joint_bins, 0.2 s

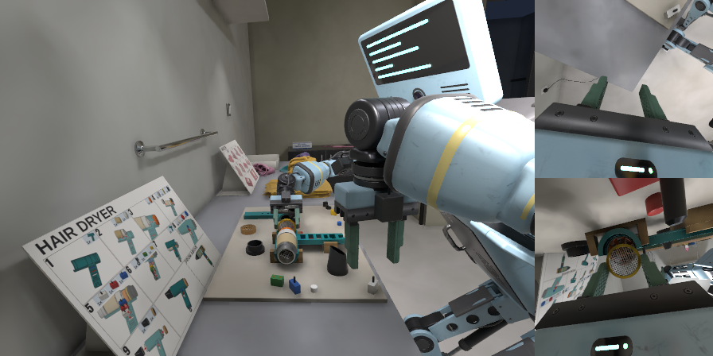R joints 114 38 -90 84 -30 52 -82, 564 -45 76, -13 92 -37, -99 -14 0, 57. L joints 156 75 -93 127 -66 106 -14, 368 339 194, 0 0 -100, -94 -35 0, 58. Torso joints 290. Base. Camera 441 748 424, 21 -95 -23, -98 -21 -5

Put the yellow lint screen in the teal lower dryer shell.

127 128 128 128 128 128 127 124 128 128 128 128 128 128 128 134 128 128 128 128
